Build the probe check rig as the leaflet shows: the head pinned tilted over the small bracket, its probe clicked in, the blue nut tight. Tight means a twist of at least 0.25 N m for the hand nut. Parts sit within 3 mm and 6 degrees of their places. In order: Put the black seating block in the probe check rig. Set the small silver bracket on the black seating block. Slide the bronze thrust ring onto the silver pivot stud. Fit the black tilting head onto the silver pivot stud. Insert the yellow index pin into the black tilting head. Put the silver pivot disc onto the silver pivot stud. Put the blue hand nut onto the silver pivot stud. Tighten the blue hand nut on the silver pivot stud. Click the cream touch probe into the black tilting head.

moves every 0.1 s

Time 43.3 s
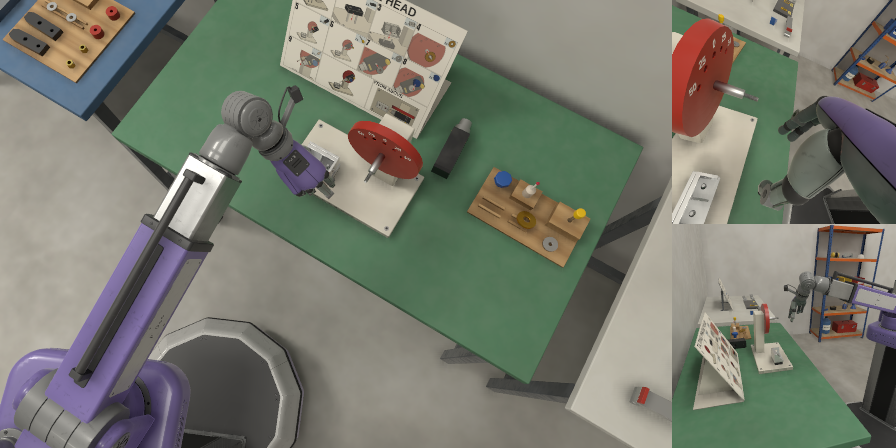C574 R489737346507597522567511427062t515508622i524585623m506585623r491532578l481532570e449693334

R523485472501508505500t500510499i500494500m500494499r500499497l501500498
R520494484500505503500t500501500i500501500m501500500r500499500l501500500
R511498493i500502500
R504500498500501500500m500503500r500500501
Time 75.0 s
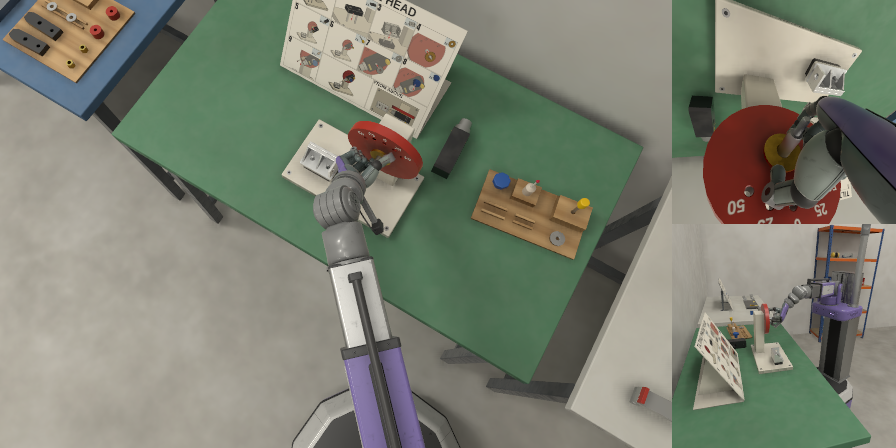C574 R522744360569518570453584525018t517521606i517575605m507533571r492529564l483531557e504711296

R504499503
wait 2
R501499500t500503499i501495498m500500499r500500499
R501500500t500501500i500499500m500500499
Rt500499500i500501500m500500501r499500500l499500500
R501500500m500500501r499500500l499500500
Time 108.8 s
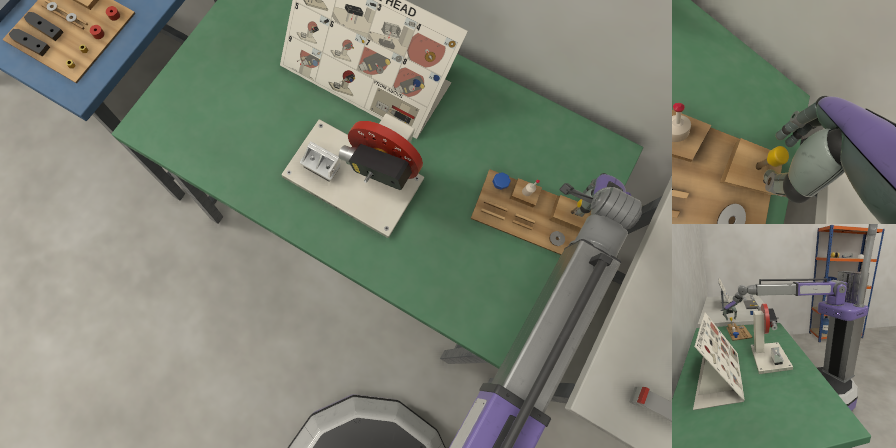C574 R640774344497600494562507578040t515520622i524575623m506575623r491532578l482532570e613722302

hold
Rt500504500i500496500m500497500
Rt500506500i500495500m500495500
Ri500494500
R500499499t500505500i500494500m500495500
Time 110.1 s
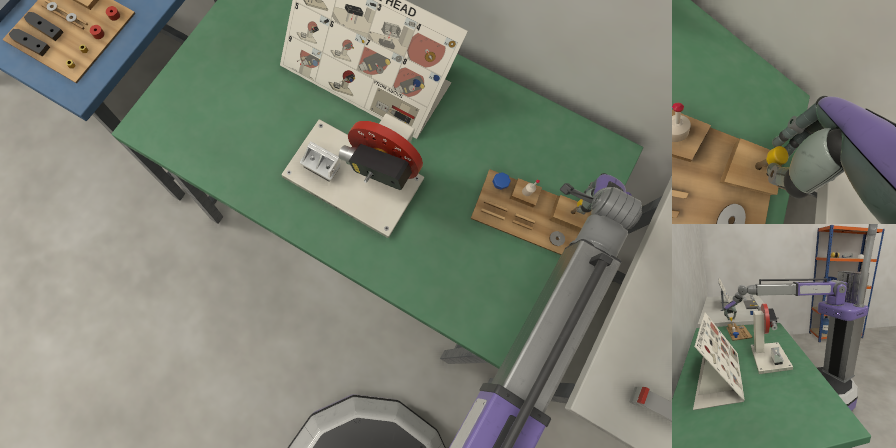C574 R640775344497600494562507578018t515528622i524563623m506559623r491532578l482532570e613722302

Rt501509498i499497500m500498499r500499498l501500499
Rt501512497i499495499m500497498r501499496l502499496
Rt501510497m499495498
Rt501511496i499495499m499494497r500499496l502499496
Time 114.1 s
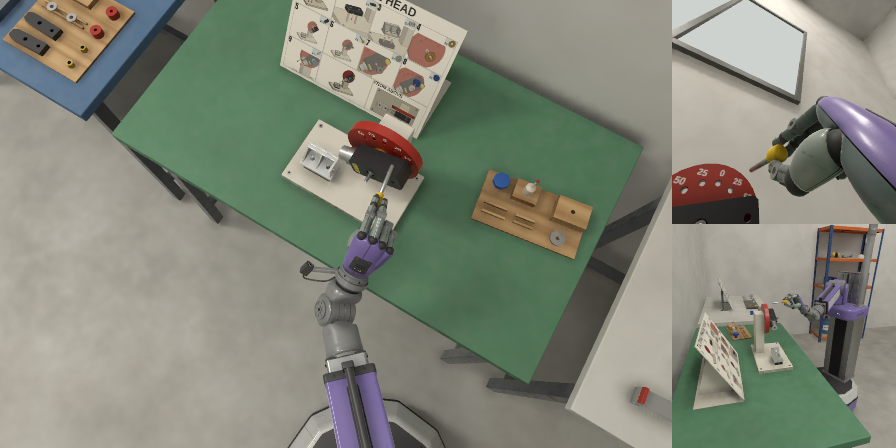C574 R516727325539499592519402491012t515532621i524561623m506558622r492529564l483531557e502745257

R485549482504514503500
R494542492501512504500
R500527499
R501512501500503501500
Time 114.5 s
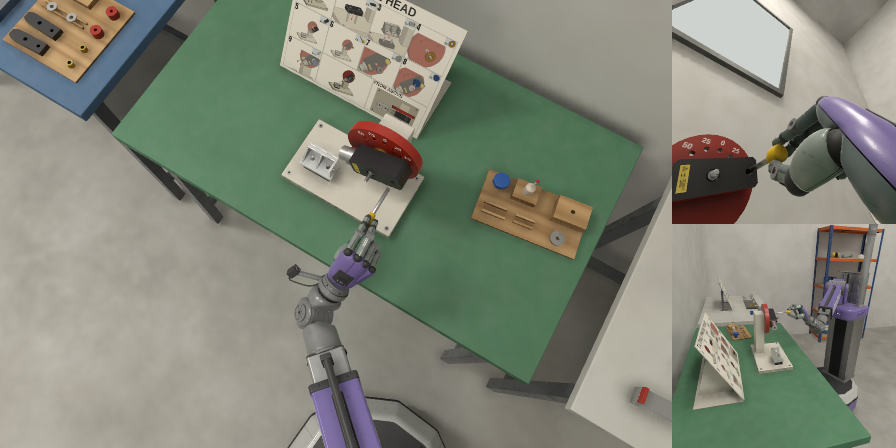C574 R514740322551499586521403486012t515532621i524561623m506558622r492529564l483531557e493759258

hold
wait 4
R502500500t503519493i498487496
R503500500
Rt503516494i498489497m499493497
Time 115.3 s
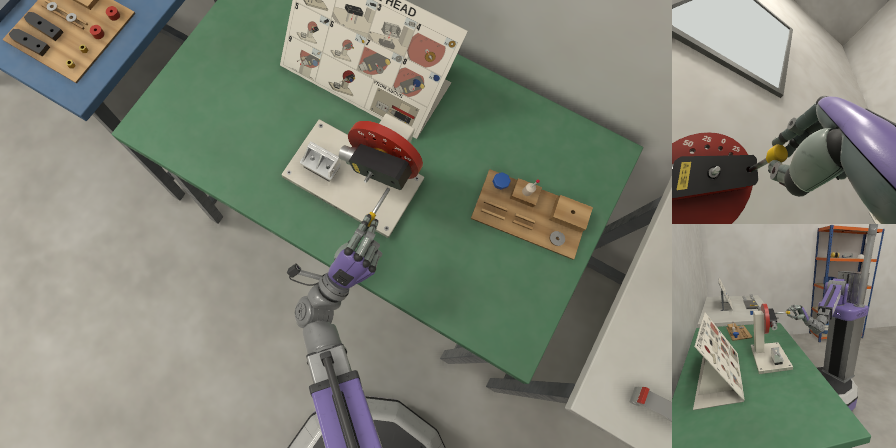C574 R514741322551498586521403486012t515532621i524561623m506558622r492529564l483531557e493760259

Rt502513496i498491498m499495498l501500500
Rm500495498
hold
R501499500
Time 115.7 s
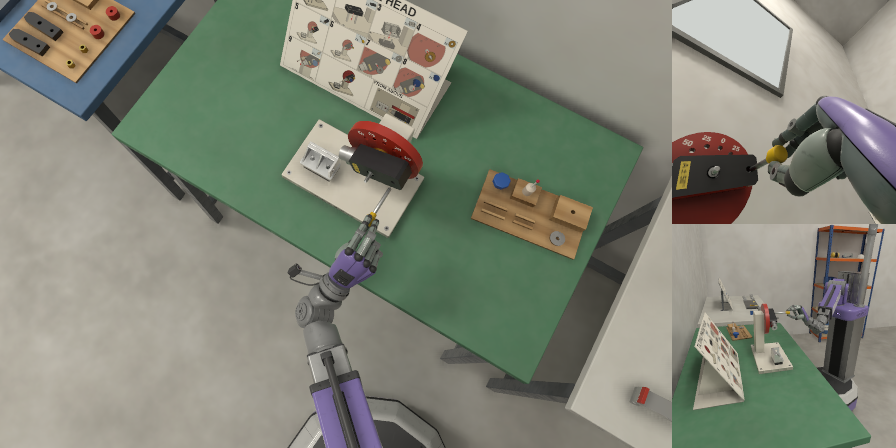C574 R514741322551498586521403486013t515531622i524561623m506558622r492529564l483531556e493760259

R503499502
R504499504501500499500
R505499505
R504499505
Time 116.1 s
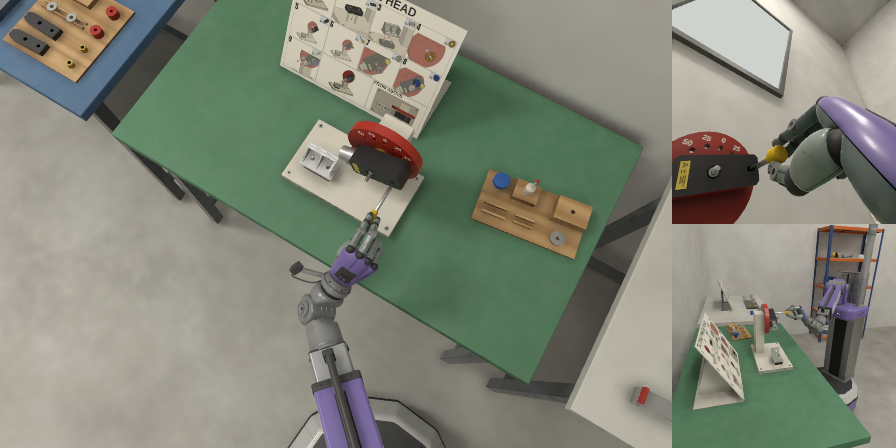C574 R515741324551497586520403485013t515531622i524560622m506558622r492529564l483531556e494760260

R504499505501500500500
R504499505
R505499505
R505499505
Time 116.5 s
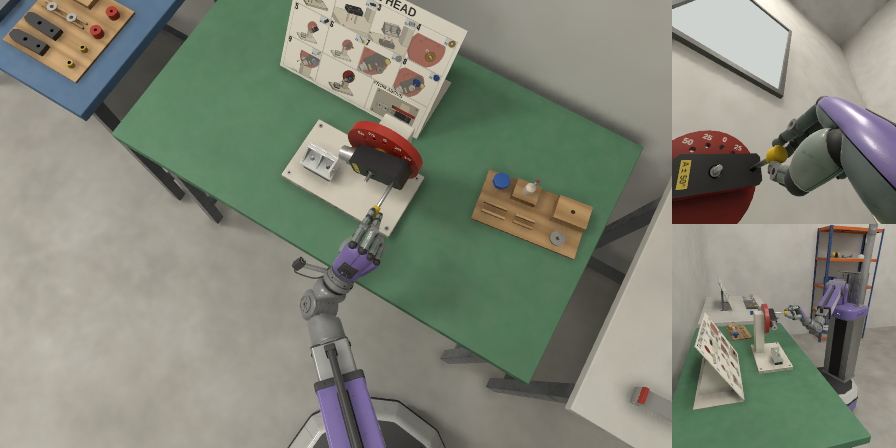C574 R517741326551497586520403484013t515531622i524560622m506558622r492529564l483531556e495761263

R505499505
R504499505
R504499504t503515495m500496499
R504499504
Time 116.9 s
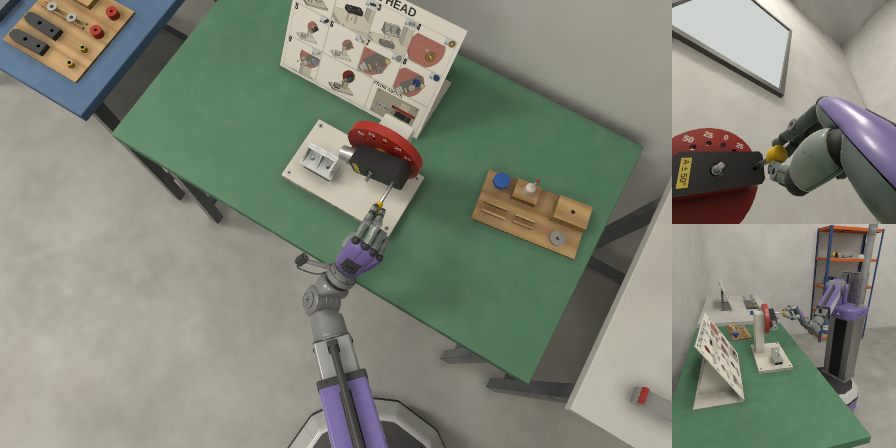C574 R518741328551497586520403484013t515531622i524560622m506558622r492529564l483531556e496761265

R505499505
R505499505
R504499505
R504499505
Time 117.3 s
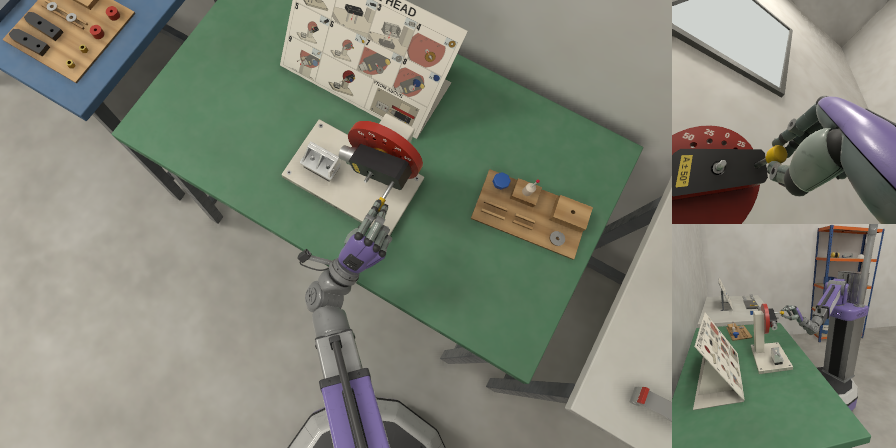C574 R519741330551497586520403484013t515531622i524561622m506558622r492529564l483531556e497761267

R504499505
R504498504
R504497504
R503495504
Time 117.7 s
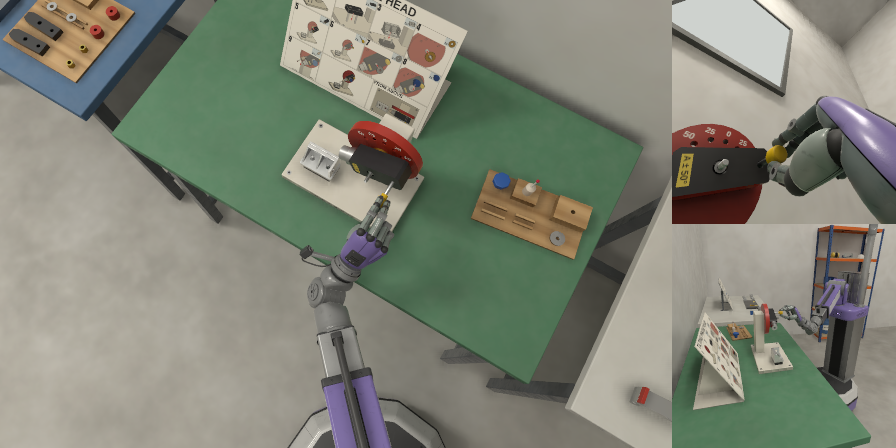C574 R520740332551497586520403484013t515531622i524561622m506558622r492529564l483531556e498761269

R502494504
R500494503
R499494502
R498494501
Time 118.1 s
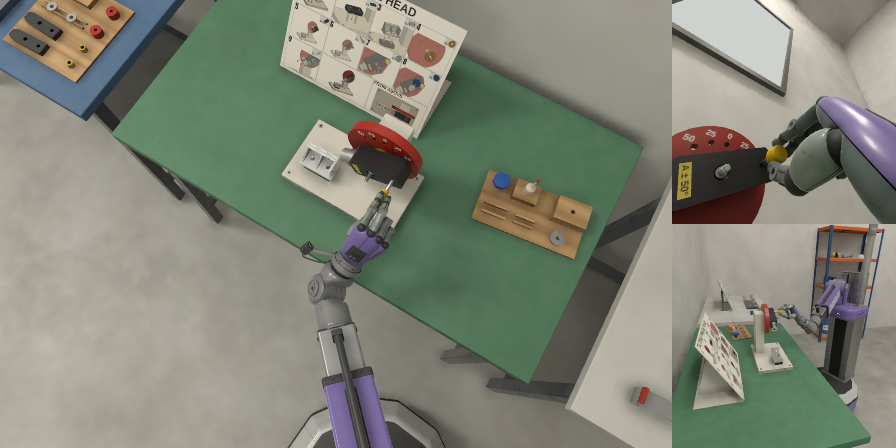C574 R521738334551497586520403484013t515531622i524561622m506558622r492529564l483531556e498759270

R498494501
R498494501
R498494501t502516495
Rt502518494i498490498m499495498
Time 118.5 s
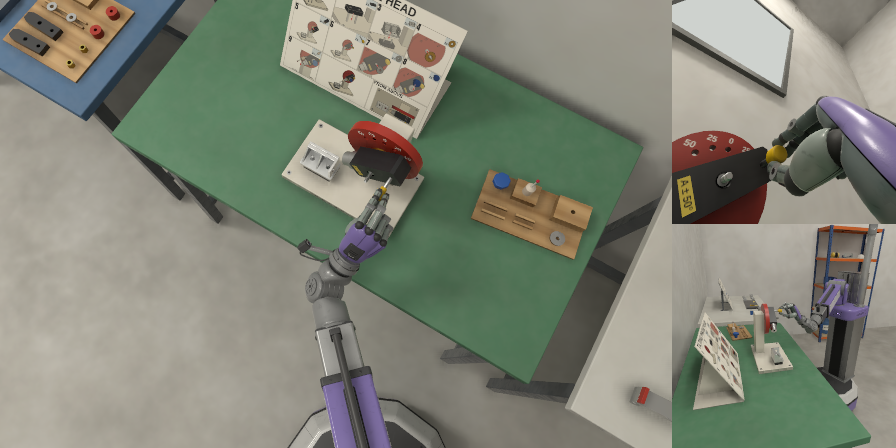C574 R520737334551497586520403484013t515531622i524561622m506558622r492529564l483531556e497758271

Rt503520492i498489497m499494497
R501499499t503521492m500493497
hold
Rm500494497
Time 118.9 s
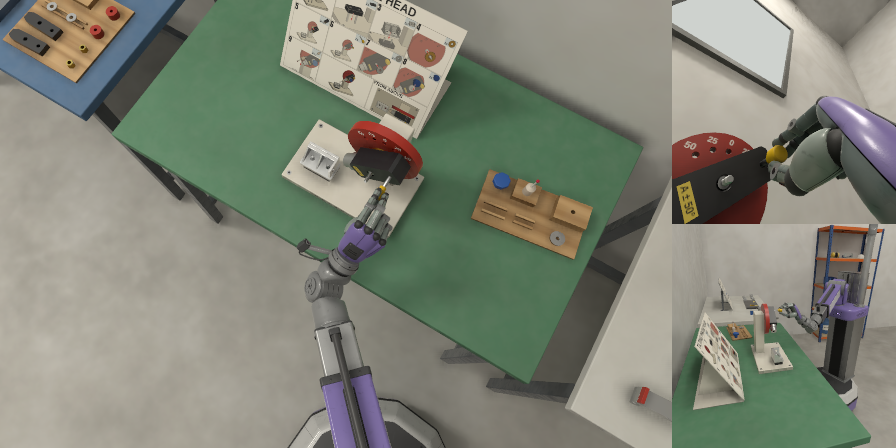C574 R519736334551497586520403484012t515532622i524561622m506557622r492529564l483531556e497757271

R501498500500499500500
R502498500499499501500
R503497502499499501500
R504498503
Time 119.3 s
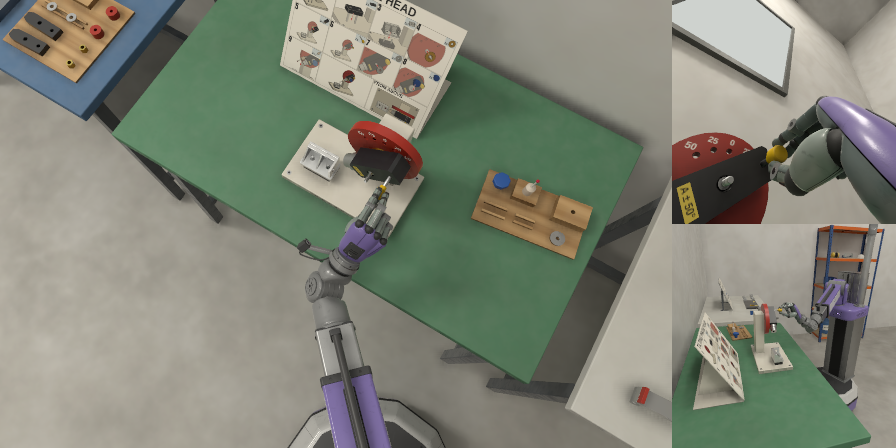C574 R519736335551498586521403485012t514532622i524560622m506557622r492529564l483531556e497757270

R504498504
R504499504
R504499504
R504499505
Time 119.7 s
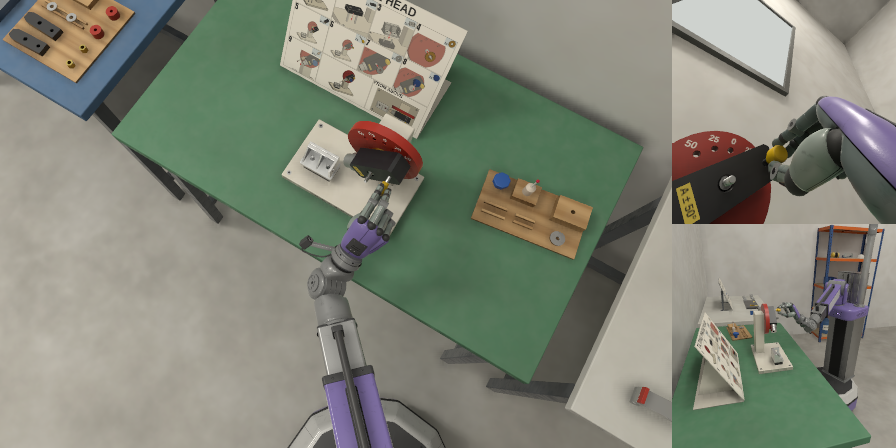C574 R521735337550498586521403485012t514532622i524560622m506557622r492529564l483531556e498757272

R504499505
R504499505
R505499505
R505499505
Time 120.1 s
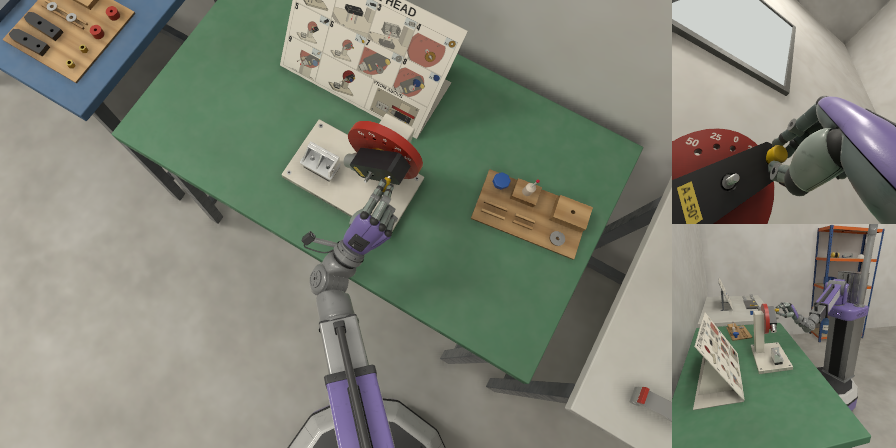C574 R522735339550498586521403485012t514532622i524560622m506557622r492529564l483531556e499757274

R505499505
R504499504
R503499503
R503500503
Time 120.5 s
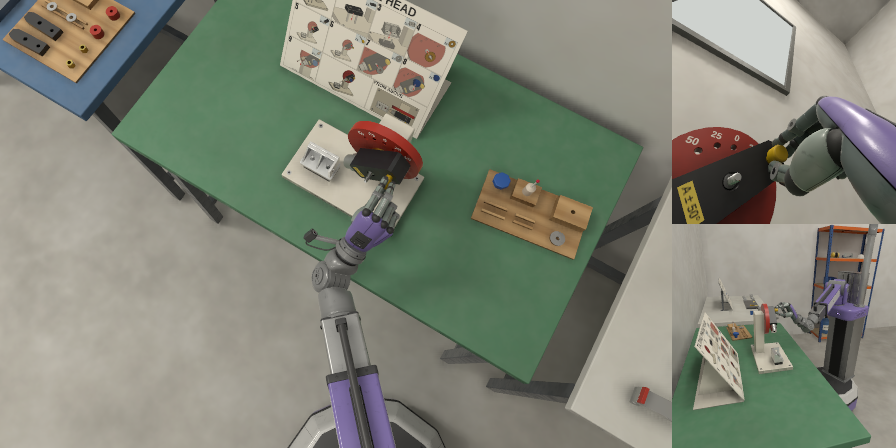C574 R523735340550498586521403485012t514532622i524561622m506558622r492529564l483531556e500757276

hold
R501500500
hold
hold
hold
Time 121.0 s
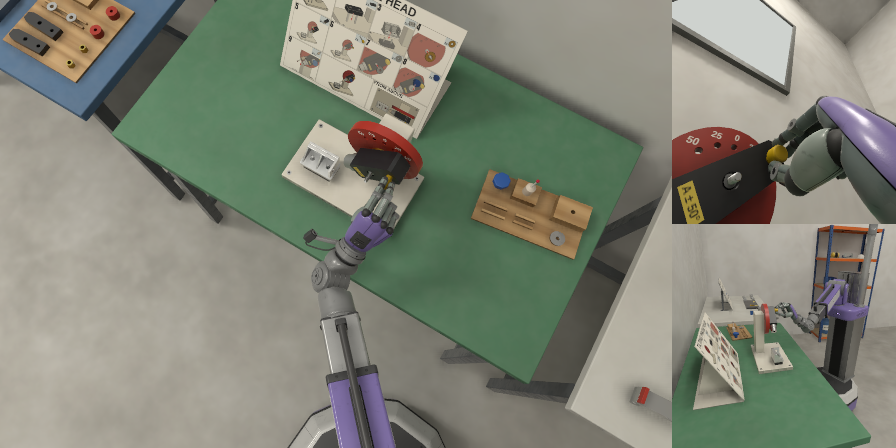C574 R523735340550498586521403485012t514532622i524561622m506558622r492529564l483531556e500757275

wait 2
R503500501t503513496i499492498m500496499
Rt501503499i500498500m500499500
Rt500499500i500501500m500501500r500500501
R502501502r501500500
Ri499501500m500501500r500500499
R501500499t500500499i500501500m500501500r500500499
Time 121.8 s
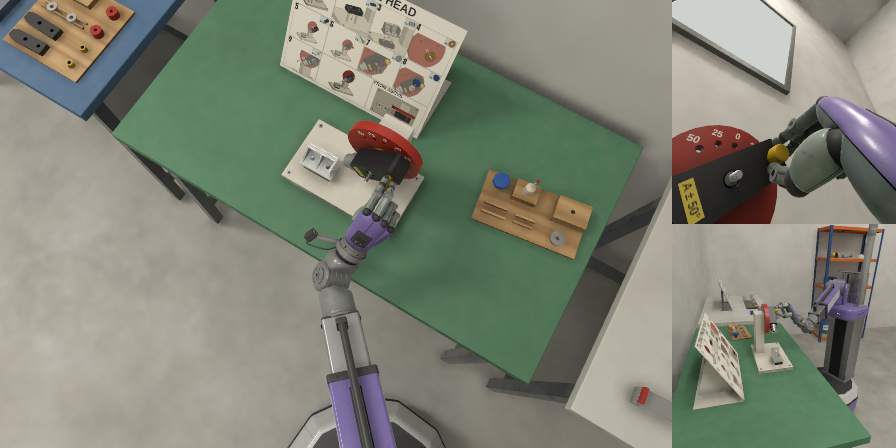C574 R523736340550498586521403485016t514529622i524562623m506559622r493529565l484531556e500757276

R498500495t500497499i500504500m500504499
R495500490t500493500i500510500m500510500r499500503l499500505
R492499484t501491500i500510499m500513500r499499506
R491499481t501492501i500508500m500511501r499501509l499500509
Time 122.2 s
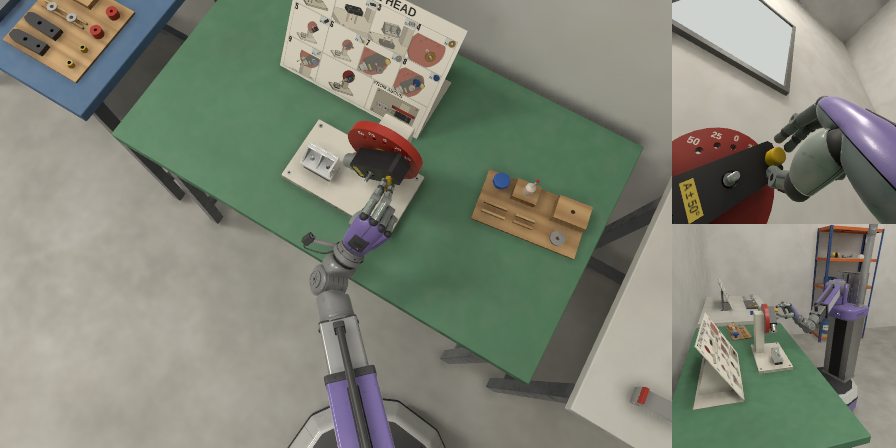C574 R521736338550498586521403485028t514525621i524569623m506567622r492529567l483531559e498757273

R494499485t501496500l500500505
Rt500499500l500500506
Rr500501503l500500504
R501499500l500501502
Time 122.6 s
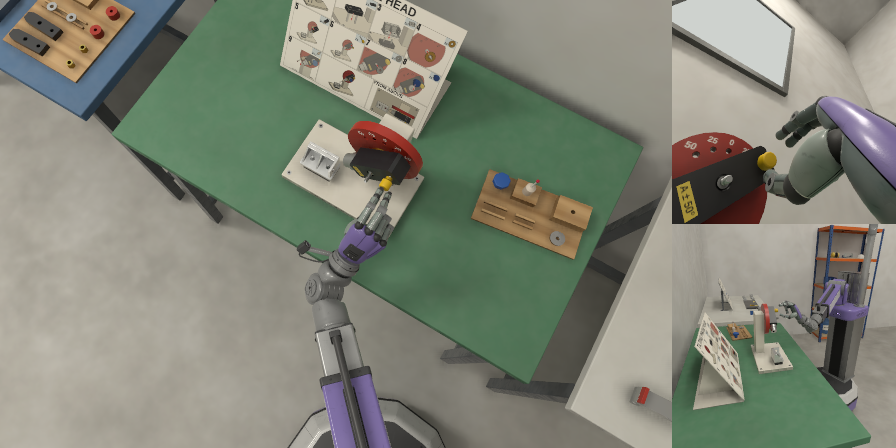C574 R519736334550498586521403485040t515520622i524575623m506575623r492530575l482531567e497757270

Rr500501502l500501502
Rr499501502l500501502
Rl500501502
R500499499l500501502
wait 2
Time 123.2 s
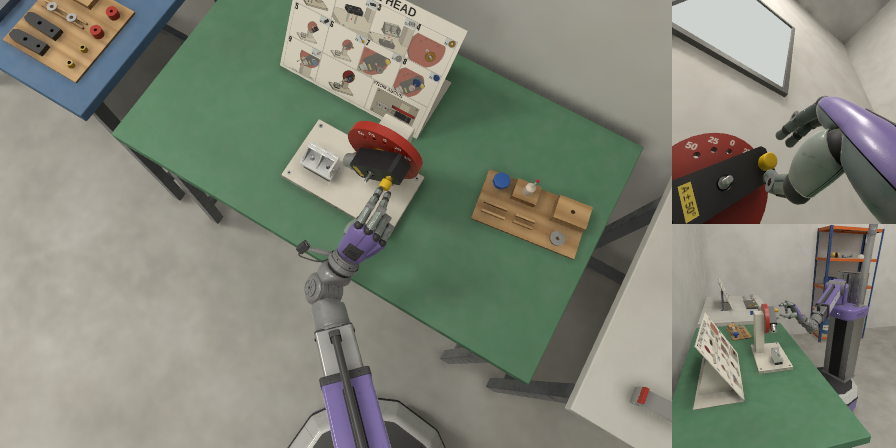C574 R519736334550498586521403485040t515520622i524575623m506575623r491531579l482532570e497757270

hold
R500499499499501501500t500501500i500498500m500498500
R499499498498502501500t500505500i500494500m500495500
Rm500495500
R500499499499501500500t500504500i500494500m500495500
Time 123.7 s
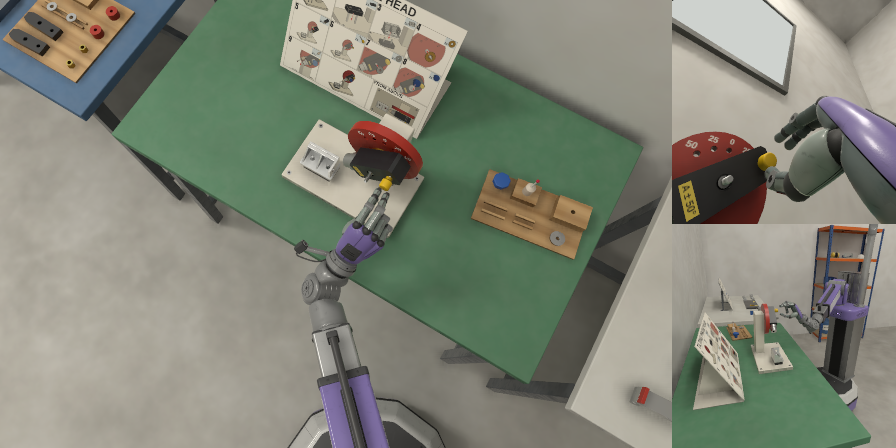C574 R518736334552500585522403487031t515524622i524570623m506570623r491531579l482532570e496756269

Rt500503500i500494500m500495500
Rt500503500i500494500m501495500
R501499499t500504500i500494499m501495500
Rt500504500i500494499m500495500
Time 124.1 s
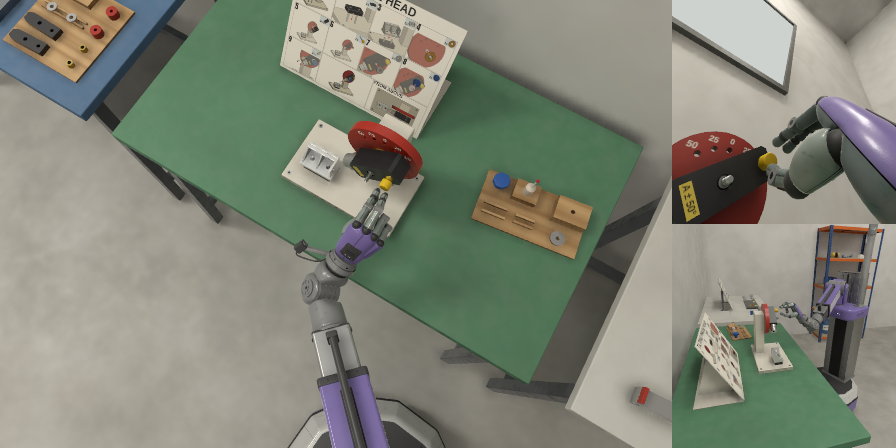C574 R518736334552500585521403487020t515528622i524562623m507564623r491531579l482532570e495756269

Rt500504500m500495500
Rt500504500m500495500
R502499501t500504500i500499500m500496500
R503499503t500504500i500498500
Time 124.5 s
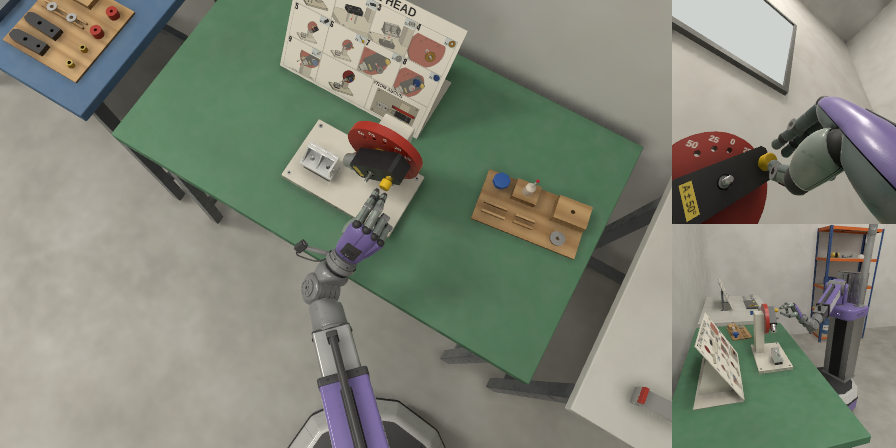C574 R518736334552500585521403487012t515532622i524559622m506558623r491531579l482532570e495756270

R505499505t500505500
R505499505t500505500
R505499505t500503499i500498499m500498499r500500499
R504499505t500508497i499495499m500495498r501499497l501500498
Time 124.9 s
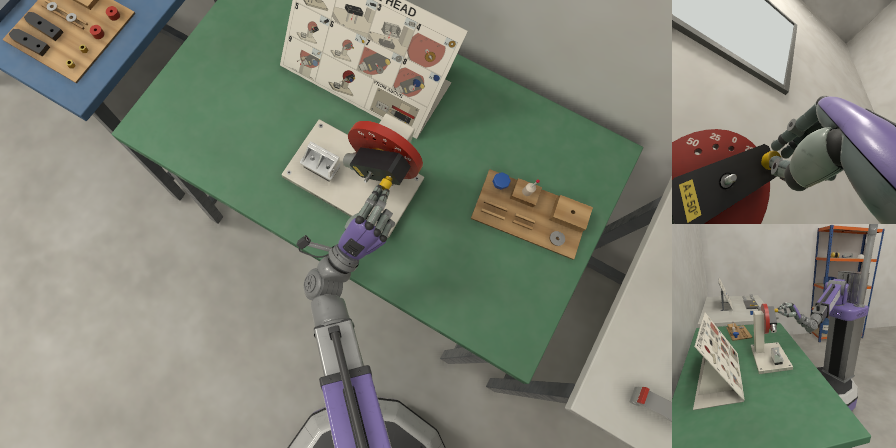C574 R520736336552500585521403487003t516538621i524556621m506556623r491531578l482532570e497756272

R504499505t499501500i500501500m500501500r500500499l501500501
R504499503m500502501
R501500499t500501500i500501500m500499500l500500501
Rt501506498i499496499m500496499r500499496l501500498
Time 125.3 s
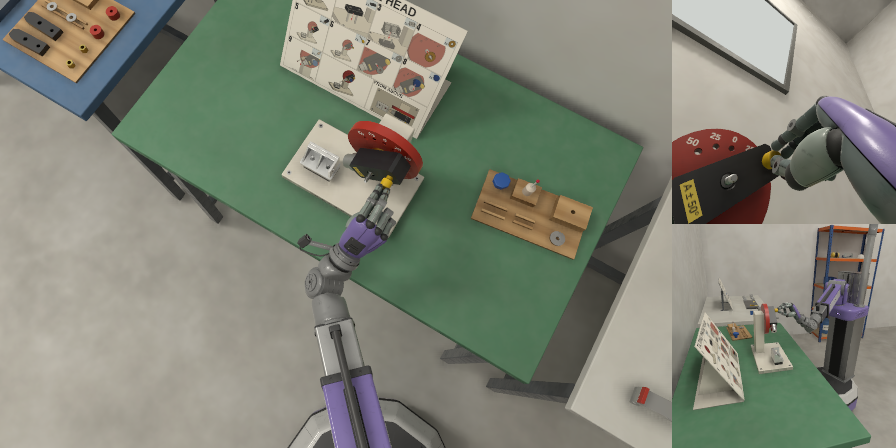C574 R520736337552500585521403487003t515539621i524557622m506557623r491531578l482532570e497756272

Rt501507497m499495498l501499496
Rt501505498m499497498r500499496
Rt501504499r500499496l501499496
Rt501505498i500498499m500498499r500499496l501500496
R501499499t500493502i501505501m501505502r500501503l500501503
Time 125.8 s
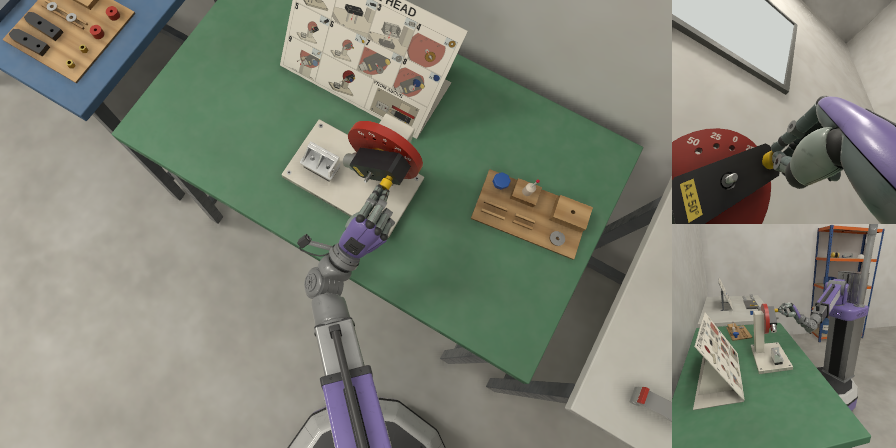C574 R520736337552500585521403487000t516544619i523554621m506553621r491530573l483531564e497756272

R499499496t499489503i501508502m501509502r500501503l500501504
R497499493t499487502i500511502m500513502r500501503
R494499487t500488501i500511501m500513501r500501502l500501502
R492499483t500491500i500508500l500501502
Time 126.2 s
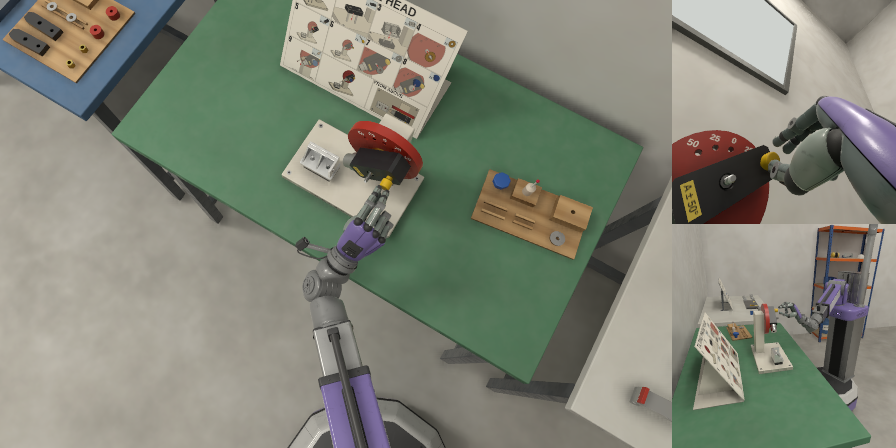C574 R519736335552500585521403487020t515531622i524565623m506566623r491531577l482532567e496756270

R493499486l500501502
R497499493l500500502
hold
hold
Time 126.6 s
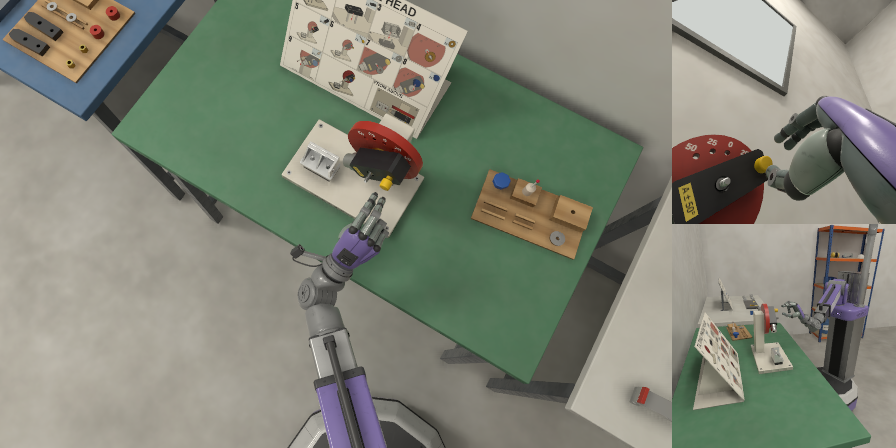C574 R517736331552500585521403487029t515525622i524570623m506570623r491532578l482532570e494756267

Rl500500501
Rt501499500i500502500
Rt500492501i499509500m499494497
Rt500481502i497521499m499483489
Rt500474501i495527497m499472476
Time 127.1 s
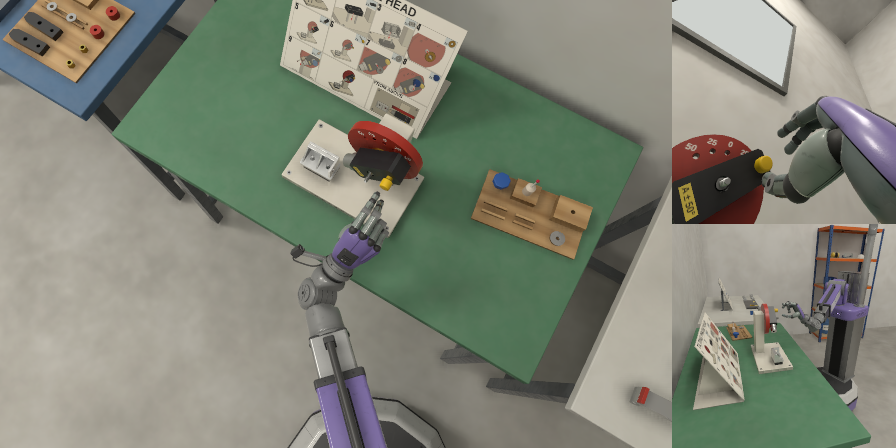C574 R517736331552500585521403487039t515517623i523580623m506562619r491532578l482532570e494756267

Rt500474499i495523495m500476471
Rt500482498i494513496m501486477
Ri496505498m501494487
hold
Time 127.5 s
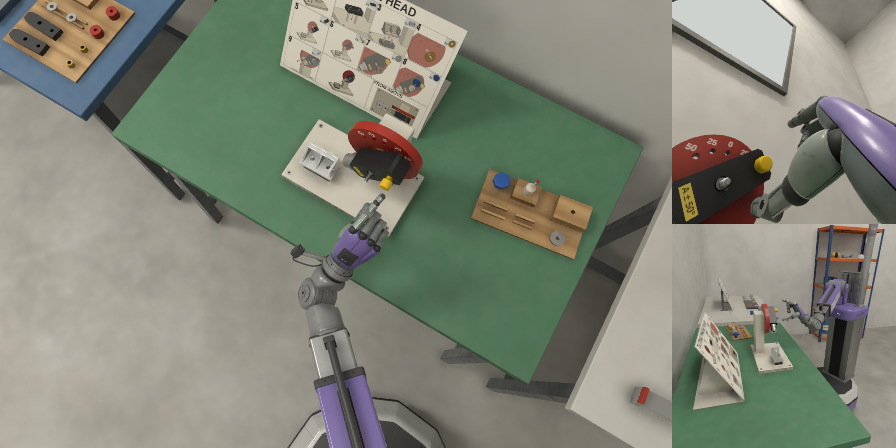C574 R517736331552500585521403487064t515490622i515603619m506537588r491532578l482532570e494756267

hold
R511503500498502504500t500503500i500497501
R522507503495504507500t500507500i500494502
R538513507492507511500t500510500i500492502
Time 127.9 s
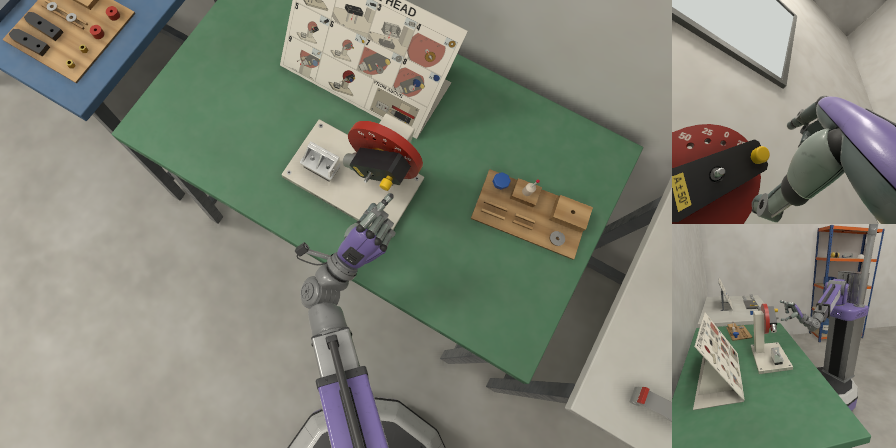C574 R520737332554504584525404489060t515493622i515600620m506537587r491532578l482532570e495755267

R548517510490509513500t500510500i500491502
R554520511489509515500t500509497i500491497
R556520511488509516500t500511490i500491493
R556521510489509517500t500510487i500491487
